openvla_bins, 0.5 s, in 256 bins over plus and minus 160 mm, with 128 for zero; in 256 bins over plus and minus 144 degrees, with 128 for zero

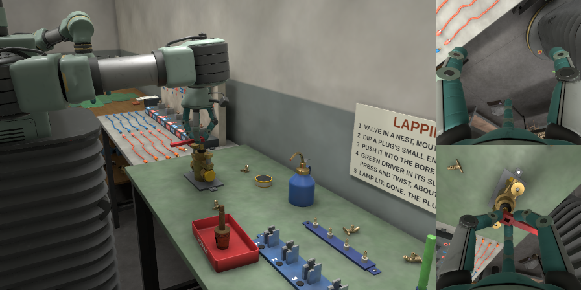R -56 -23 1079, 1 95 31, -90 15 -42, 20, tips 0 -19 146, 16 10 146, -15 9 146. L -456 -176 1309, 2 95 32, 43 28 -86, 142, tips 0 82 147, 71 -41 147, -71 -41 147. Base. Camera 468, -3 -95 -32

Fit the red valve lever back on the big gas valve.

131 136 132 128 130 129 10 128 128 128 128 128 128 128 128 128 128 128 128 128 128 128 255 128 128 128 128 128 128 128 128 128 128 128 128
